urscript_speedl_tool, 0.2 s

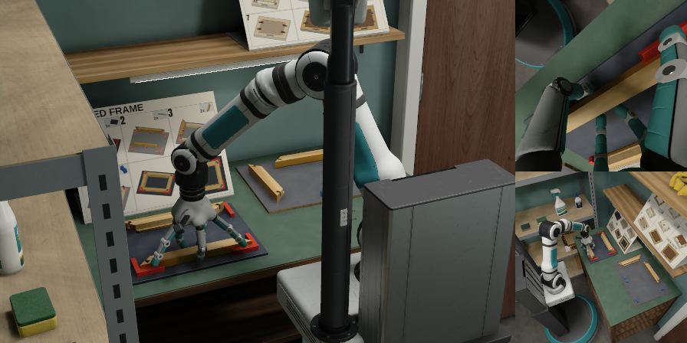R -171 943 1509, -2 100 4, -36 -4 93, 46, tips 0 -32 147, 109 -35 132, 18 24 146, -18 24 146, -110 -36 132. Base. Camera 976, -1 44 90, 100 2 0

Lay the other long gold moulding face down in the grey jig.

speedl(in_tool([-0.014, 0.013, -0.083, 0.00, 0.03, 0.09]), a=5)
rq_move(159)
set_thumb([0.000, 0.006, 0.000])
set_index([0.014, -0.004, -0.010])
set_middle([-0.001, -0.002, 0.005])
set_ring([0.003, -0.001, 0.005])
set_little([-0.006, -0.002, -0.005])
set_base([0.000, 0.000, 0.00])
